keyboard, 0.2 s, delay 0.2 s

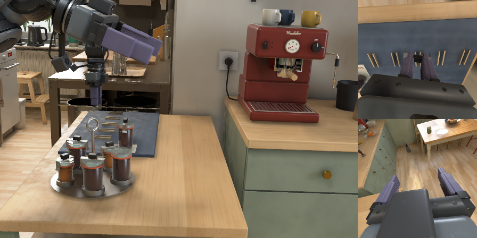R -45 75 661, 93 36 -8, -8 0 -100, 94. L -314 393 1571, 0 100 0, 21 0 98, 21. Base. Camera 1302, 1 28 96, 100 -4 0

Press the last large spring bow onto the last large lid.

L> d14 r11 s43 e7 x21
